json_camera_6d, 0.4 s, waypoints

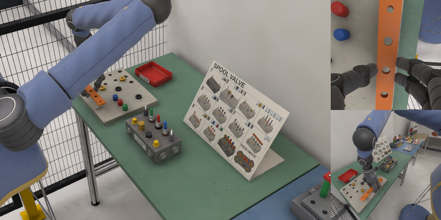R -336 -90 1877, 0 78 63, -83 36 -43, 26, tips 0 -25 176, 15 24 177, -15 24 178. Base. Camera 1174, 0 -78 -63
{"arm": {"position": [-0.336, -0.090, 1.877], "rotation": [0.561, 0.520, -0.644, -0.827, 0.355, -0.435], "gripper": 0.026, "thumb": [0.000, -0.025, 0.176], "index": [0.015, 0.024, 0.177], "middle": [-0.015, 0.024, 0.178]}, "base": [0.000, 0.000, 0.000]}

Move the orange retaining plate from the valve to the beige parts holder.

{"arm": {"position": [-0.336, -0.089, 1.878], "rotation": [0.562, 0.521, -0.643, -0.827, 0.356, -0.435], "gripper": 0.012, "thumb": [0.000, -0.008, 0.169], "index": [0.015, 0.010, 0.173], "middle": [-0.015, 0.010, 0.173]}, "base": [0.000, 0.000, 0.001]}
